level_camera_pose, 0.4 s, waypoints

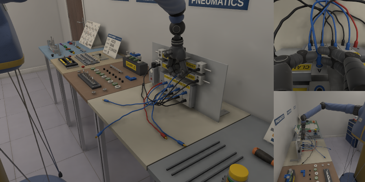R 208 450 1104, 6 100 4, -46 -1 89, 3, tips 0 -16 158, 15 4 160, -15 14 161. Base. Camera 639, -1 43 90, 100 3 0
R552612526506600504454499589003t500500500i500500500m500500500 B500500500

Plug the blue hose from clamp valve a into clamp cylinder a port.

R555612528506600504454499589000t500516491i500488492m500485493
